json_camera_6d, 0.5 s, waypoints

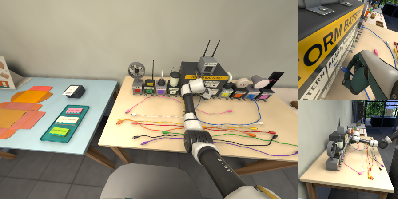R 387 -32 761, 2 31 95, 100 1 -2, 1, tips 19 34 107, 19 55 109, 7 45 62, -10 43 56, -22 42 50. Base. Camera 582, -1 -68 -74
{"arm": {"position": [0.387, -0.032, 0.761], "rotation": [0.021, -0.952, 0.306, 1.000, 0.014, -0.022], "gripper": 0.001, "thumb": [0.019, 0.034, 0.107], "index": [0.019, 0.055, 0.109], "middle": [0.007, 0.045, 0.062], "ring": [-0.010, 0.043, 0.056], "little": [-0.022, 0.042, 0.050]}, "base": [0.000, 0.000, 0.000]}

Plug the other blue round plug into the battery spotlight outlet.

{"arm": {"position": [0.387, -0.028, 0.757], "rotation": [0.021, -0.951, 0.308, 1.000, 0.015, -0.021], "gripper": 0.000, "thumb": [0.021, 0.047, 0.100], "index": [0.021, 0.044, 0.102], "middle": [0.007, 0.045, 0.062], "ring": [-0.011, 0.044, 0.055], "little": [-0.021, 0.042, 0.050]}, "base": [0.000, 0.000, 0.000]}
